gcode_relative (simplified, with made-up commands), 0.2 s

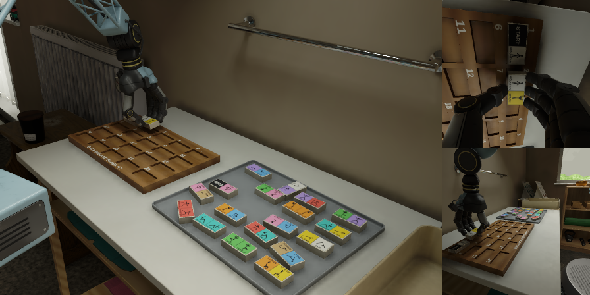R 847 295 824, 14 -12 -98, 95 -25 17, 31, tips 0 -28 175, 30 26 178, 0 26 178, -30 27 178. Camera -145 -607 1365, 76 47 -44, 53 -85 1

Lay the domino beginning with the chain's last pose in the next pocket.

G91 G1 X-0.6 Y-0.4 Z-5.3 A0.3 B-0.4 C0.0 S15.7
